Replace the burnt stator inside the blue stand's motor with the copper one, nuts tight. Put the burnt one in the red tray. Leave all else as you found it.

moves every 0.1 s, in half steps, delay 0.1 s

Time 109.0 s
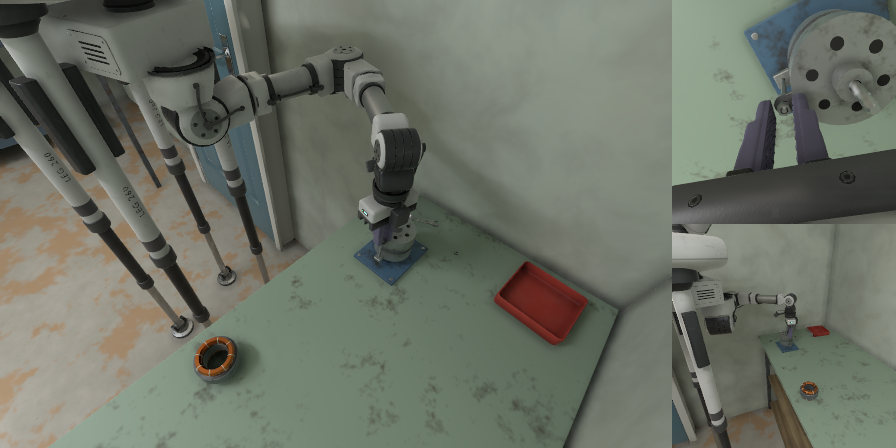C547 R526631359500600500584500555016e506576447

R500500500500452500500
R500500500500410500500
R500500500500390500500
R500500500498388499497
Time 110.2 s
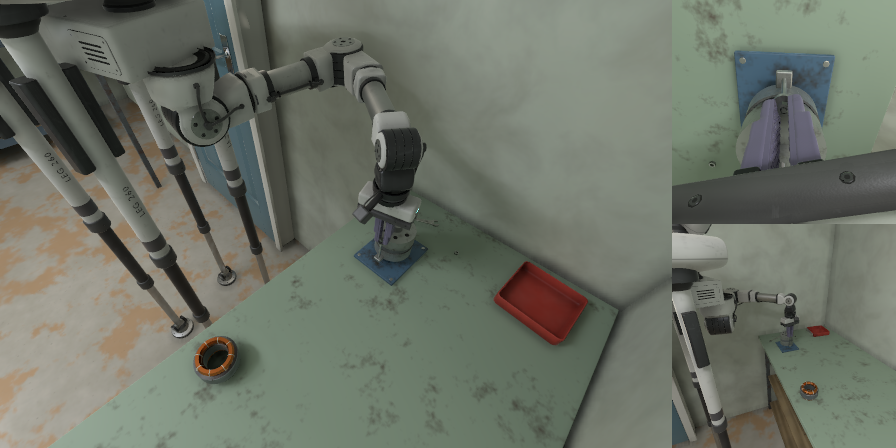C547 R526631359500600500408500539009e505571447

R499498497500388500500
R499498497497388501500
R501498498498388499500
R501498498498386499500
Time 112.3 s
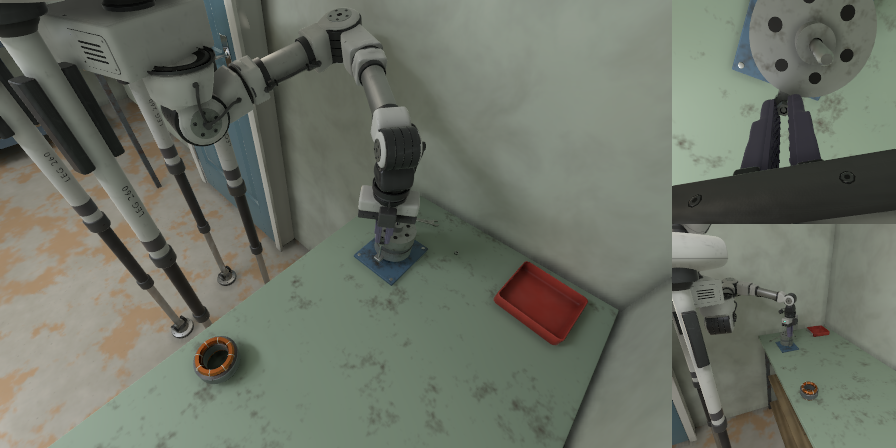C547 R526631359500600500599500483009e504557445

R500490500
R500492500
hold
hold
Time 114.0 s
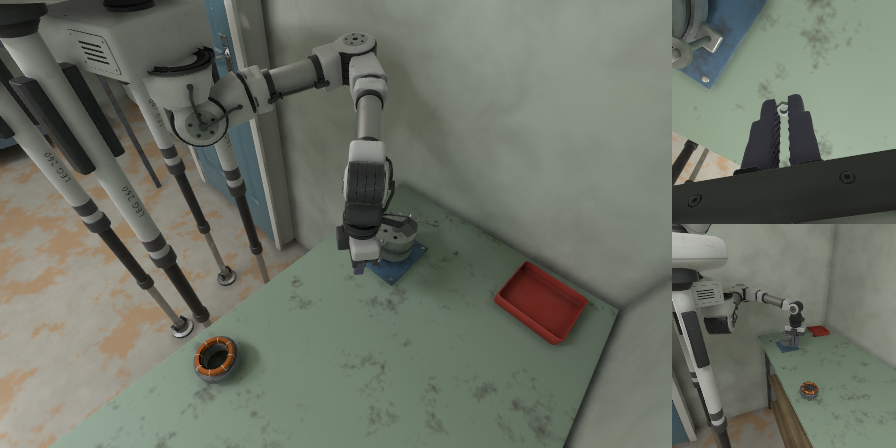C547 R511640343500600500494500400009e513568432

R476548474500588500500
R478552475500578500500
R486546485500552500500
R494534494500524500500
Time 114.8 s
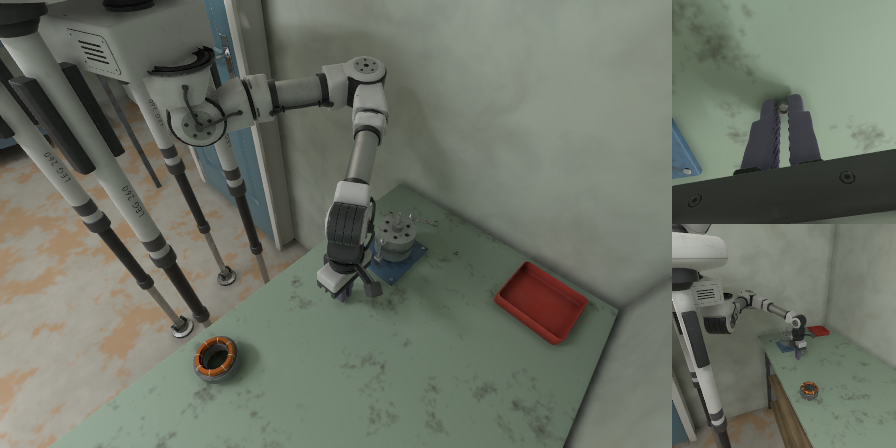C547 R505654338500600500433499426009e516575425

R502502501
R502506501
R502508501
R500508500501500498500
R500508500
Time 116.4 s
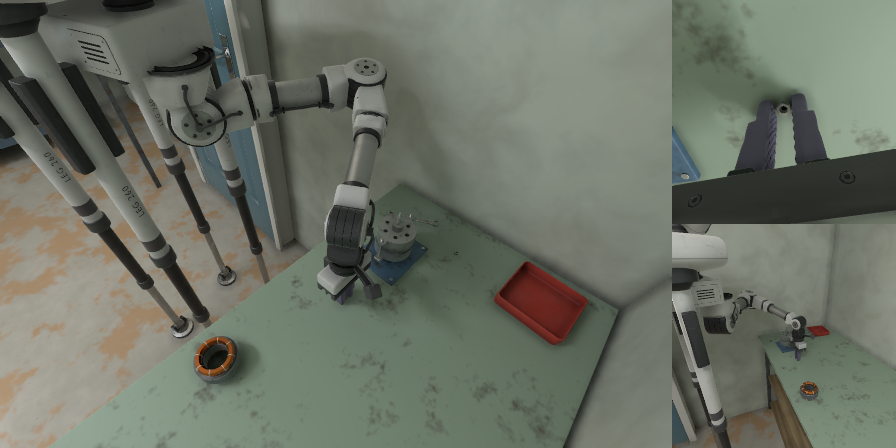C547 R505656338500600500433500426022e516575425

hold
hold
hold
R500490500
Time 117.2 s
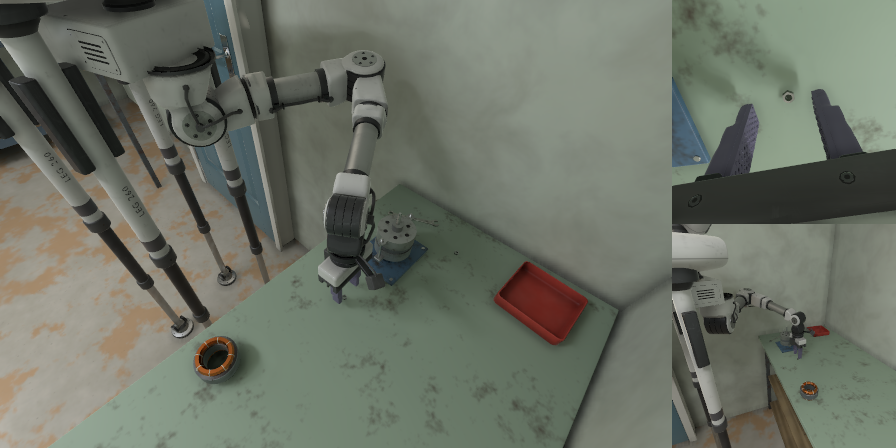C547 R507648339504600498435501424046e515572426

R546404544490478478500
R555408553489476480500
R562414560489474480500
R568422566489472480500
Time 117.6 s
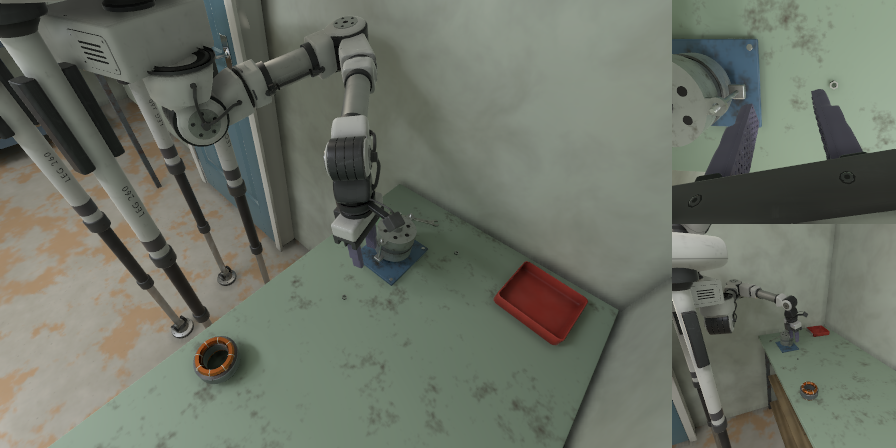C547 R519625351522597492452504412046e504557445

R571434572490472482500e442484570
R569466571490476485500e449504563
R564510565490480485500e458524556
R545542545493486489500
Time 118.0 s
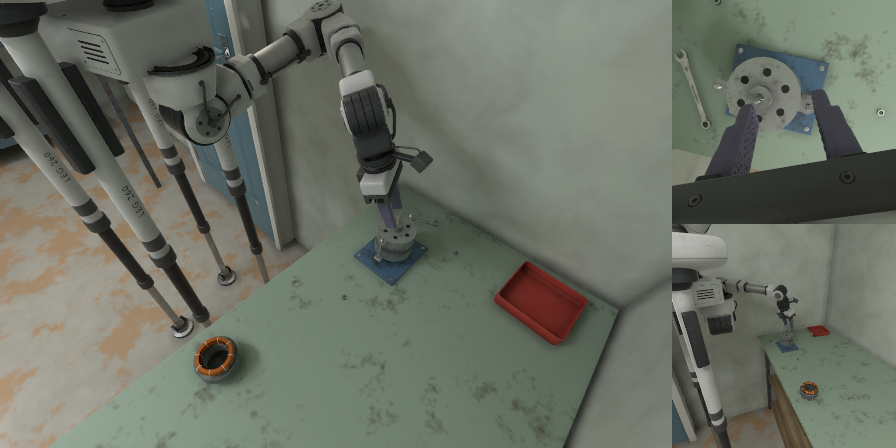C547 R532617364534593490468502405046e495556456

R522558522495490492500
R506556506
R500544500
R498526499
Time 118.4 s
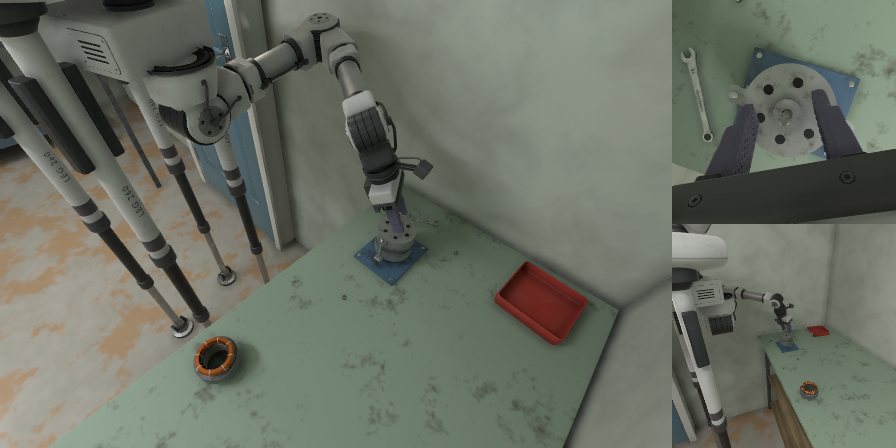C547 R537628369539591490474500403046e492563462

R498510499
R500502500
hold
R500500500500500500460
R500502500498500499460
R500504500498500499460
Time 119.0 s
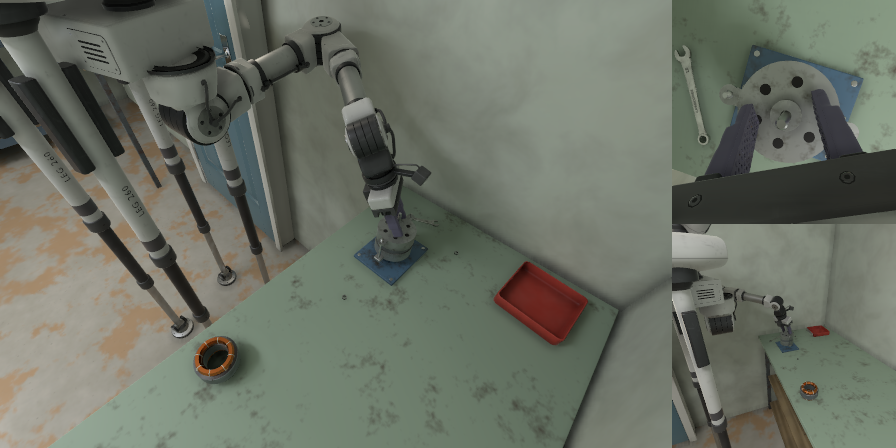C547 R537630369539591490474500403046e492565461

R500504500500500500460
hold
hold
hold
hold
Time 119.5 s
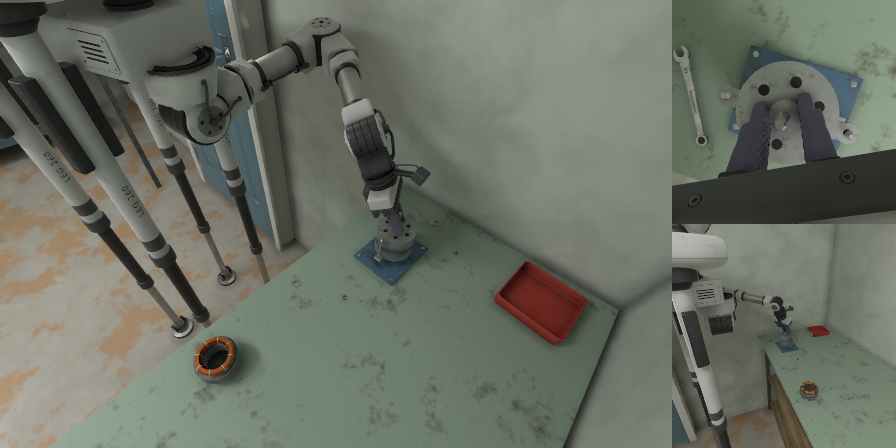C547 R537631369540591489474500403024e492565462

hold
R500494500
R500480500
R500458500
R502440501
R502428501
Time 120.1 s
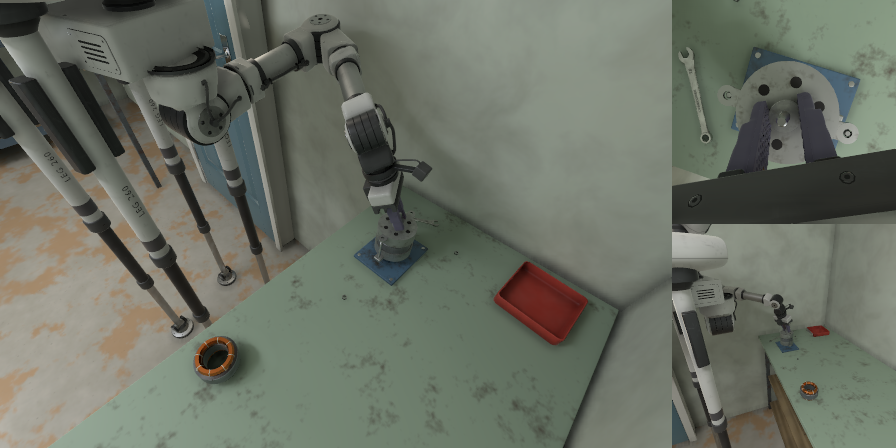C547 R537625369539591489474500403024e491561462

R501426498
R501428491
R501430482500504500500
R504458458500508500500
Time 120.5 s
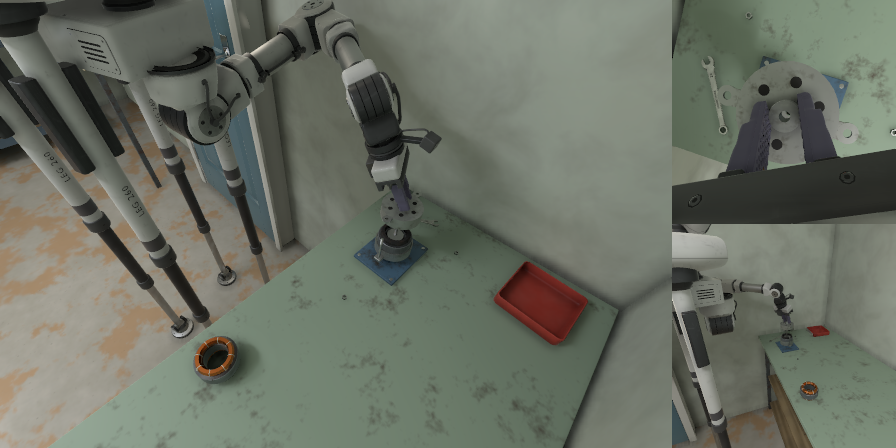C547 R537611368539591489474500403024e490555461

R508502428500510500500
R511538411500514500500
R512558409500518500500
R509570415498520499500
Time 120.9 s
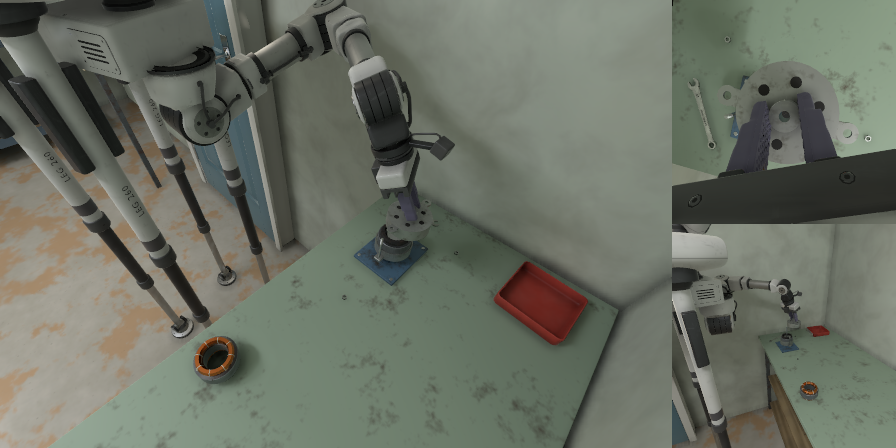C547 R538609354538592487466500406024e499553451

R507576418498520499500
R507582421500518500500
R507584425500518500500
R505584433499516497500
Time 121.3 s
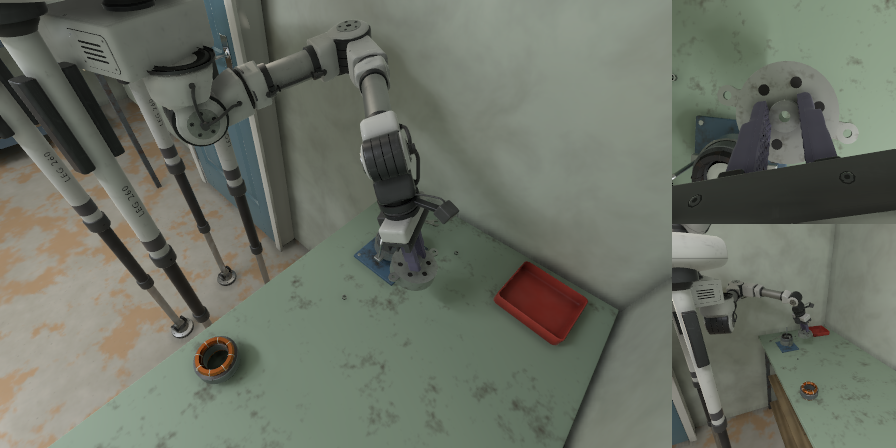C547 R541625336535592481454500411024e510562436

R506582443499512497500
R503568463498508499500
R500548484
R499526497500502500500
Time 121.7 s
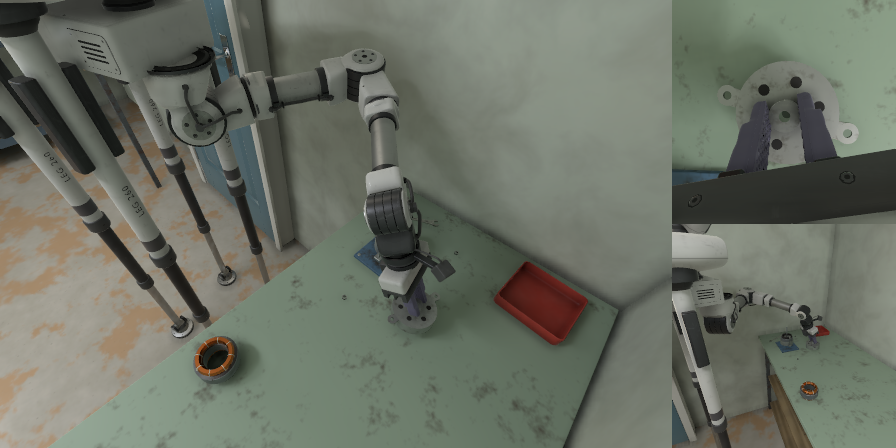C547 R542642324534591478445500416024e516572425

hold
hold
hold
hold
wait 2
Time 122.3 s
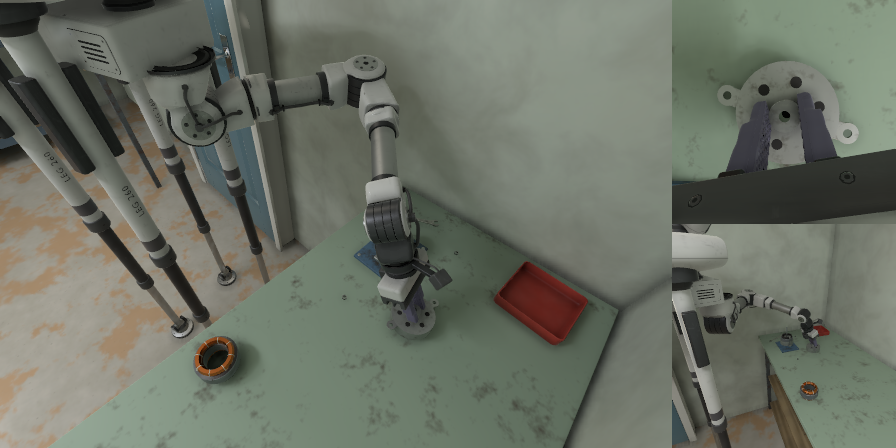C547 R542646323534591477445500417024e516574425

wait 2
R500504500
R500508500
R500508500
R500508500
R500510500
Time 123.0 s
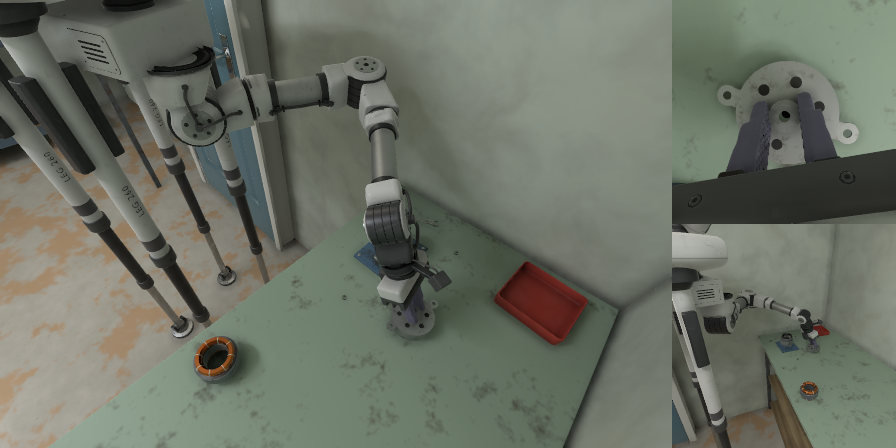C547 R542647323534591477445500417024e516575425

R500512500
R500500500
hold
hold
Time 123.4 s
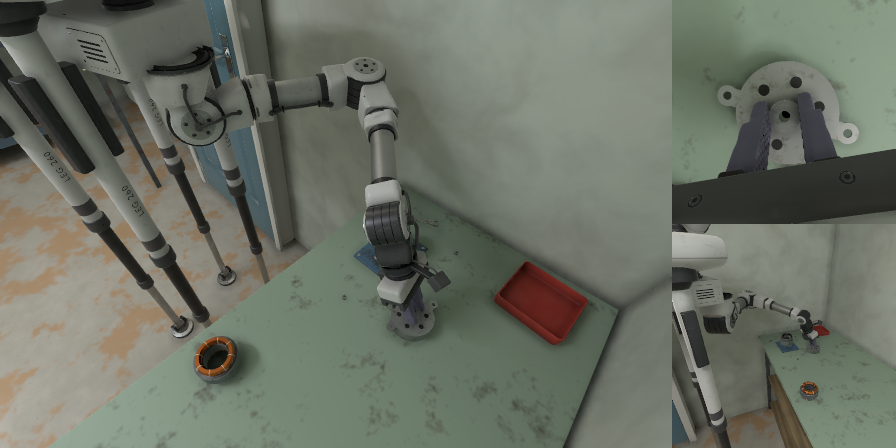C547 R542647323534591477445500417024e516575425

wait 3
R500500500500500500540
R500500500500500500540
R500500500500500500540
R500500500500500500540
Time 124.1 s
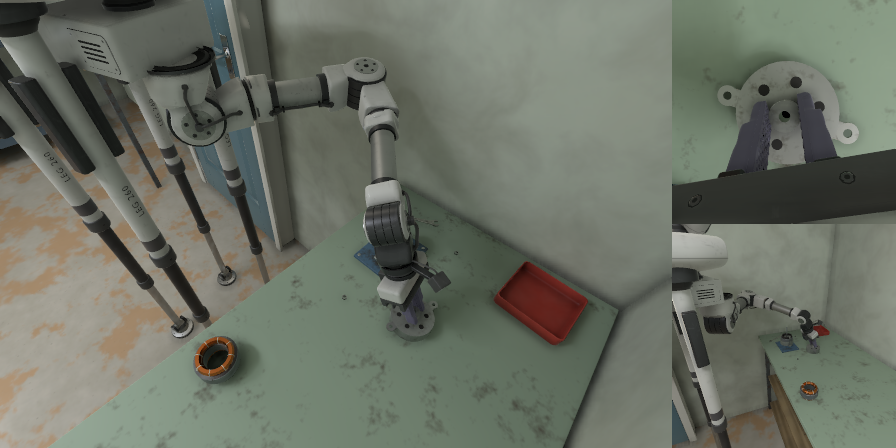C547 R542647323534591477445500417024e516575425

R500500500500500500540
R500500500500500500540
R500500500500500500534
hold
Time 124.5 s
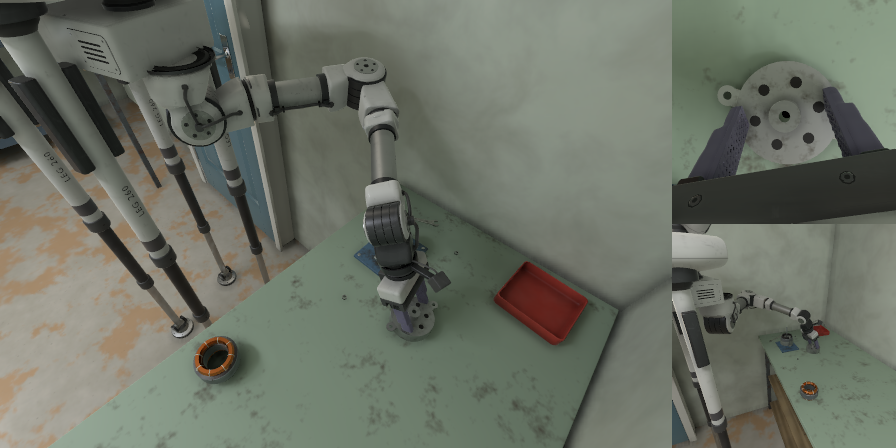C547 R542647323534591477445500417064e516575425

hold
hold
hold
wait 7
R500492500
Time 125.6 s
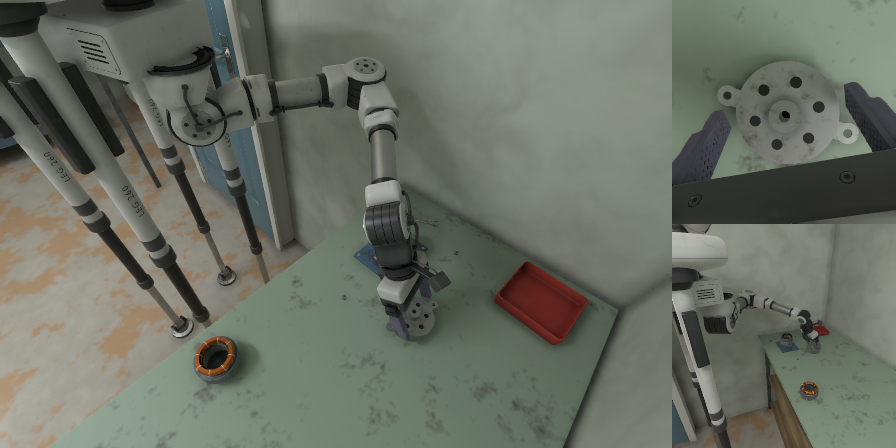C547 R542647323534591477445500417096e516575425

R500478500
R500456507500496500500
R498430515502492501500
R498412531501486503500
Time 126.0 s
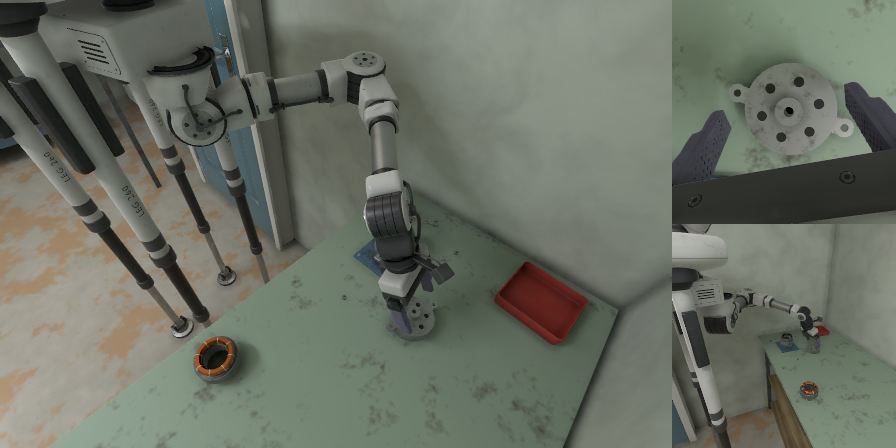C547 R542640324535591478447500415096e516572426

R496410554499480502500
R493420575499476502500
R490430587499472502500
R490446596500470500500
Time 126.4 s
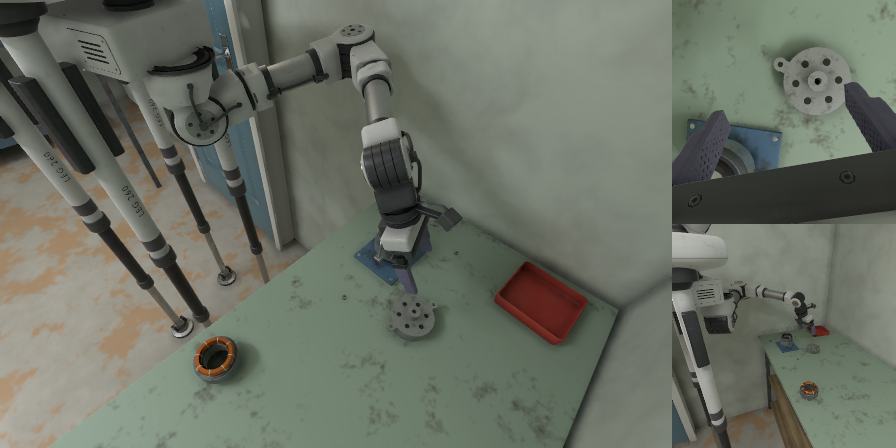C547 R540622337537591483460499408096e511562435

R491462606502470501500
R491492606502472501500
R491526602500474500500
R493556579501478498500
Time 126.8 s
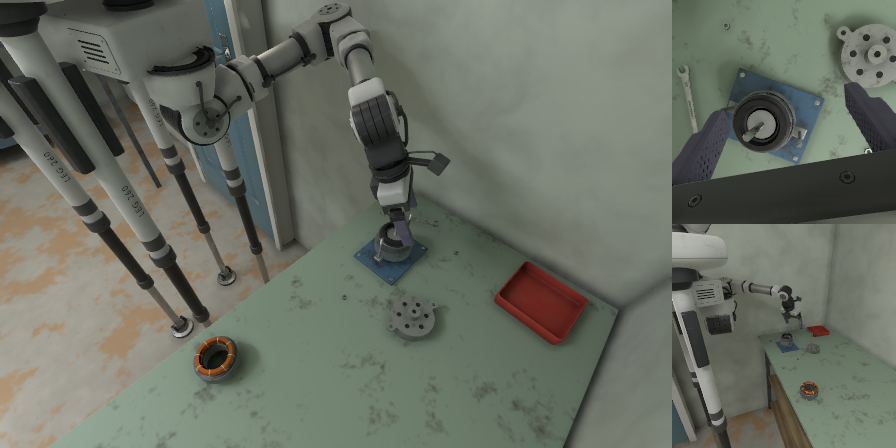C547 R538617360540591492481499402096e499556451

R496574546503484499500
R498576520502490501500
R499566506
R499552502
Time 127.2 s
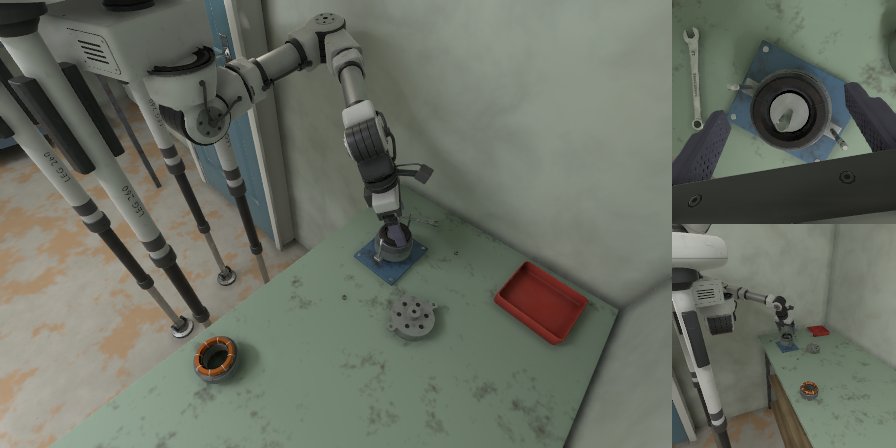C547 R537632369540591497492500400096e495562458

R500540500
R500526500
R500512500
hold
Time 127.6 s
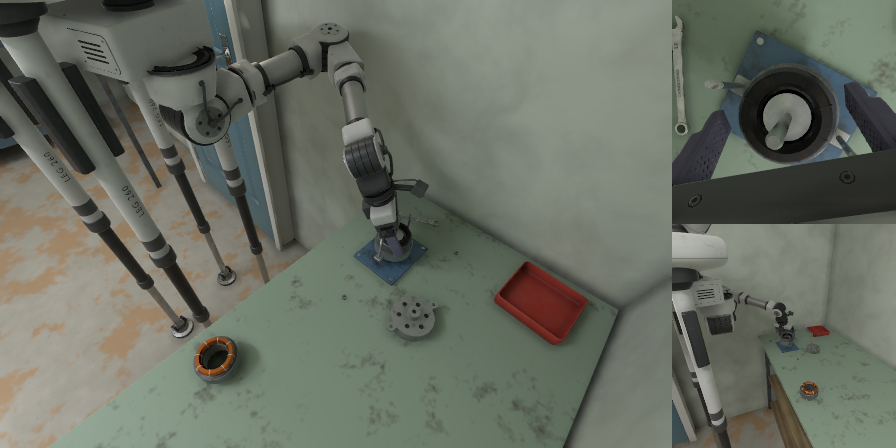C547 R537639369540591497492500400096e497567458

hold
R498502499501500498460
R498504499501500498460
R498502499501500498460
R500500500500500500500
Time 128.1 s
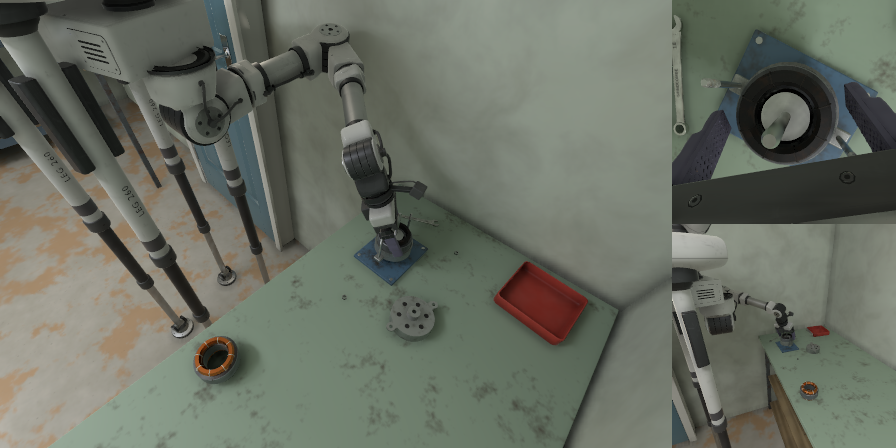C547 R537640369541591497492500400096e497568457

R500500500500500500460
R500500500500500500460
R500500500500500500490
R500498500500500500490
R500484500500500500490
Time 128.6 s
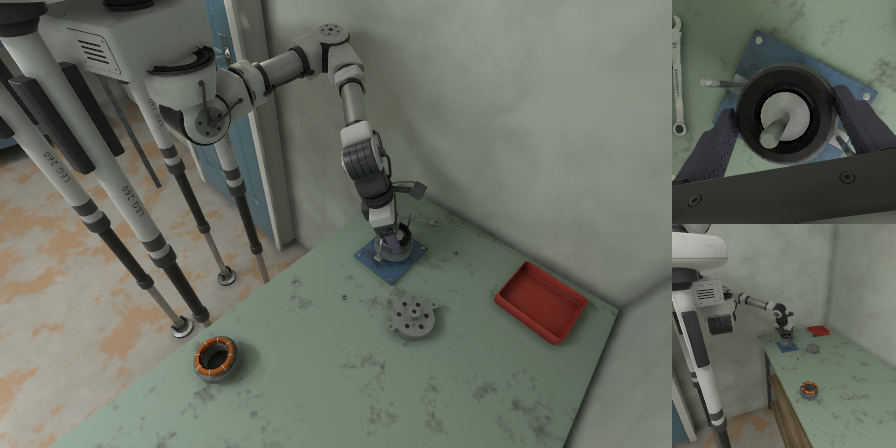C547 R537640369541591497492500400079e497568457

R500466500
R500436500
R498412499
R500404500
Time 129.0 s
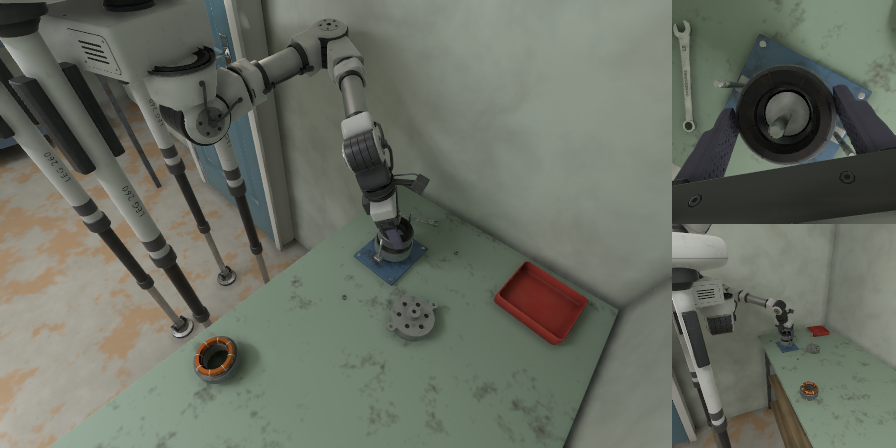C547 R537633369541591497492501400079e496564458

R503406499
R510414494
R525428489
R557456473500504500500
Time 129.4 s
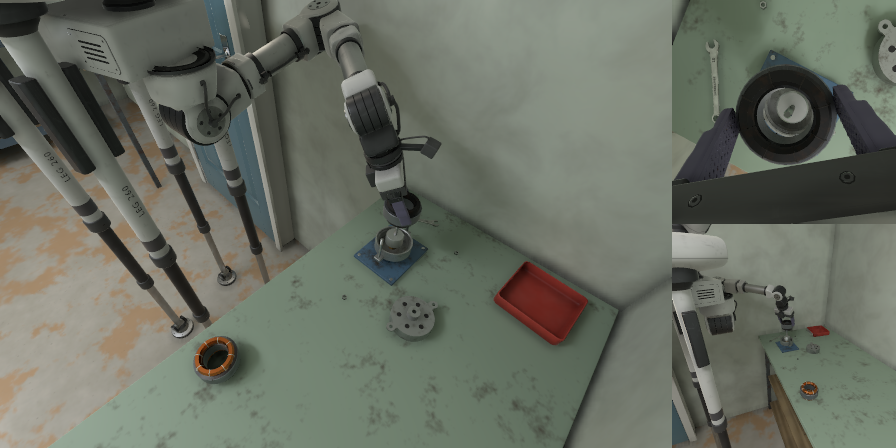C547 R538614368541591497492501400079e493554458

R589482460500508500500
R604502454500508500500
R606512454499508497500
R605518453499510497500
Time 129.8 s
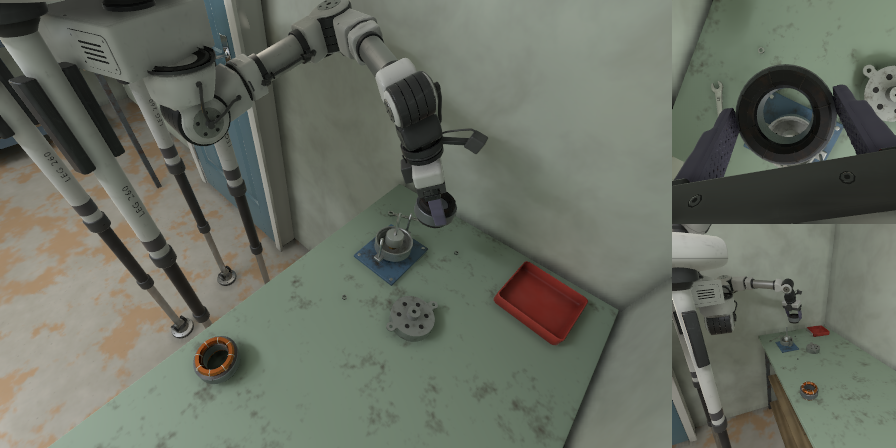C547 R555609361540592495487501401079e501554448

R605524453501510498500
R605528453501510498500
R604532454499512497500
R601534455499512497500
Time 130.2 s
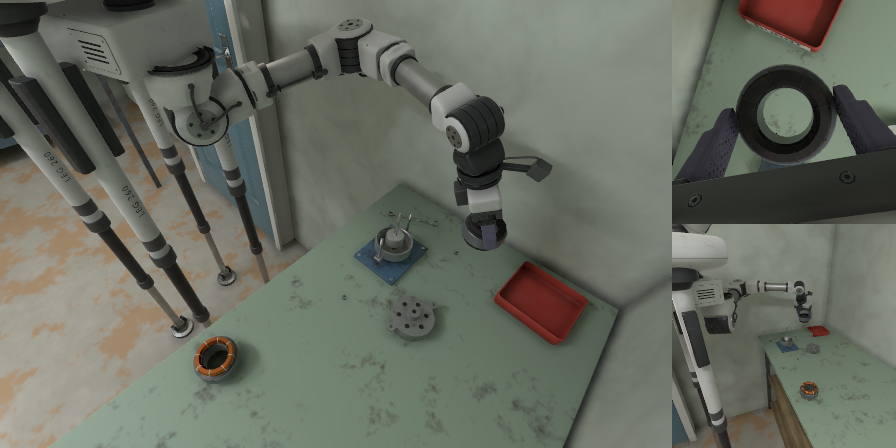C547 R581615349539592492479500402079e513562430

R600538457499510497500
R598542456501510498500
R595548456501510498500
R586552460499508497500
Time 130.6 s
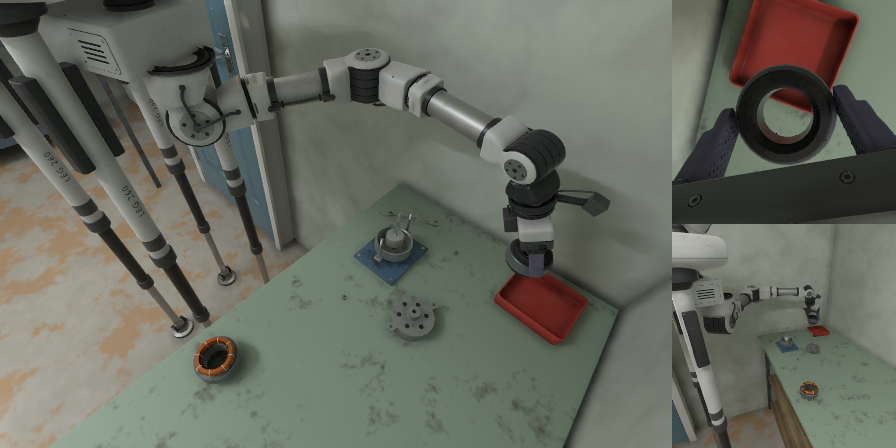C547 R602625339538592489471500404079e519572409

R571556470499506497500
R542550483
R516536493
R503516499
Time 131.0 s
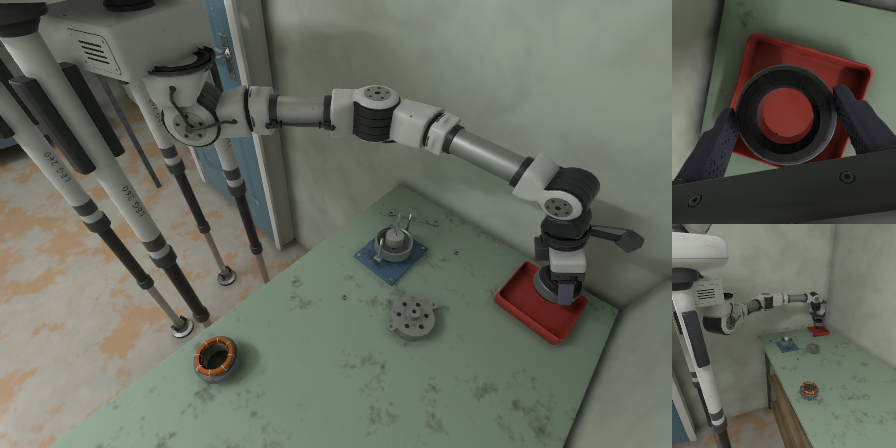C547 R615636334538591487468500405079e520578396

R499502502501500498500
hold
hold
hold
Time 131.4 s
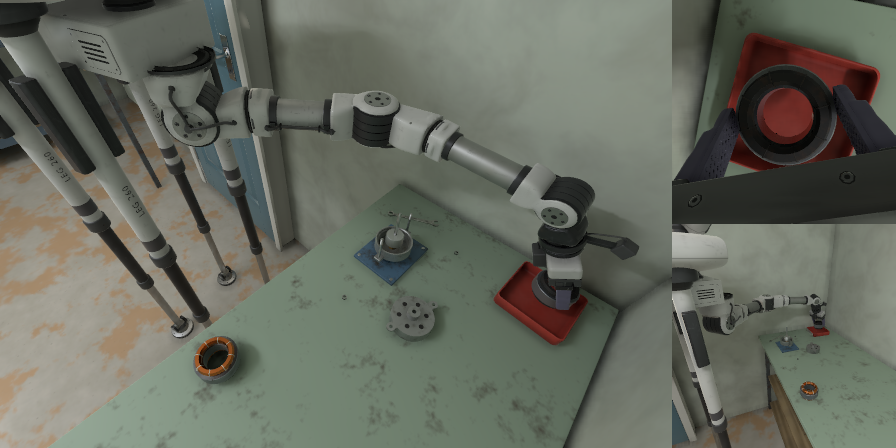C547 R615639334539591487468500405079e520580396

hold
R496498500
R494502499
R493504500
R493502500
R493502500
